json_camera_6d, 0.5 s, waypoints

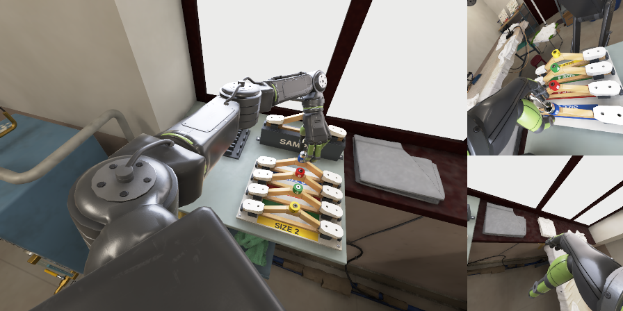R 516 47 281, 0 67 74, 81 -44 39, 96, tips 15 -12 123, 21 106 124, 4 106 125, -13 107 122, -28 104 102. L 240 -9 696, 0 67 74, -17 -73 66, 39, tips 15 -21 124, 24 -75 125, 6 -74 124, -10 -41 60, -21 -40 54. Base. Head 54 48. Camera 641, 0 -67 -74
{"right": {"position": [0.516, 0.047, 0.281], "rotation": [-0.587, -0.599, 0.545, 0.810, -0.435, 0.393], "gripper": 0.096, "thumb": [0.015, -0.012, 0.123], "index": [0.021, 0.106, 0.124], "middle": [0.004, 0.106, 0.125], "ring": [-0.013, 0.107, 0.122], "little": [-0.028, 0.104, 0.102]}, "left": {"position": [0.240, -0.009, 0.696], "rotation": [-0.986, 0.124, -0.113, -0.168, -0.732, 0.660], "gripper": 0.039, "thumb": [0.015, -0.021, 0.124], "index": [0.024, -0.075, 0.125], "middle": [0.006, -0.074, 0.124], "ring": [-0.010, -0.041, 0.060], "little": [-0.021, -0.040, 0.054]}, "base": [0.000, 0.000, 0.000], "head": [0.944, 0.833]}

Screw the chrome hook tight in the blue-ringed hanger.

{"right": {"position": [0.516, 0.047, 0.281], "rotation": [-0.586, -0.599, 0.545, 0.810, -0.435, 0.393], "gripper": 0.096, "thumb": [0.015, -0.012, 0.123], "index": [0.021, 0.106, 0.124], "middle": [0.004, 0.106, 0.125], "ring": [-0.013, 0.107, 0.122], "little": [-0.028, 0.104, 0.102]}, "left": {"position": [0.241, -0.023, 0.688], "rotation": [-0.755, 0.488, -0.439, -0.656, -0.562, 0.504], "gripper": 0.040, "thumb": [0.015, -0.019, 0.125], "index": [0.024, -0.075, 0.125], "middle": [0.006, -0.074, 0.125], "ring": [-0.010, -0.041, 0.064], "little": [-0.021, -0.038, 0.058]}, "base": [0.000, 0.000, 0.000], "head": [0.943, 0.833]}
